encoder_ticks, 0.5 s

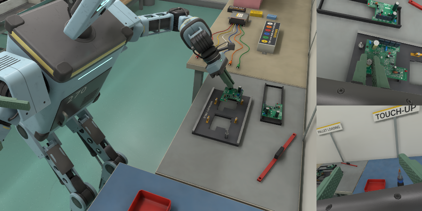R joints 34 54 72 137 -76 81 7, 331 -412 1207, 90 44 -7, 44 -90 -1, 110. L joints 92 76 -59 127 -128 76 61, 527 382 930, 64 12 -76, 18 -98 -1, 11. Torso joints 359. Camera 835 -645 1624, -42 66 -62, 84 54 1
2432,2663,2871,3605,1186,2964,2133,110,3095,2913,1379,3495,587,2918,2745,11,359

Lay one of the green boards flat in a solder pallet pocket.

2432,2663,2871,3605,1186,2964,2133,110,3062,2911,1367,3511,549,2898,2779,9,359
